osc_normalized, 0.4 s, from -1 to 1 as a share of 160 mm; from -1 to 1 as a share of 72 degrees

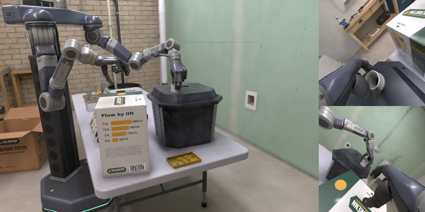R 420 -142 935, 30 29 -91, 66 63 42, 67, tips 15 6 125, 24 88 125, 7 87 125, -10 40 66, -21 39 59. L 630 98 853, 0 0 -100, -50 86 0, 51, tips 16 -13 124, 24 -78 125, 7 -79 125, -10 -41 61, -21 -41 55. Base. Camera 953 -1106 1107, -32 91 -28, 95 32 -4

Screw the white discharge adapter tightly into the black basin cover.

[0.002, -0.002, -0.001, 0.000, 0.000, 0.000, -0.40, 0.000, 0.000, 0.000, 0.000, 0.000, 0.000, 0.000, 0.000, 0.000, 0.000, 0.000, 0.000, 0.000, 0.000, 0.000, 0.001, -0.001, -0.002, 0.000, 0.002, -0.292, -0.06, 0.001, 0.029, 0.004, 0.002, -0.013, 0.001, 0.001, -0.017, 0.000, 0.000, 0.000, 0.000, 0.000, 0.000, 0.000, 0.000, 0.000, 0.000]
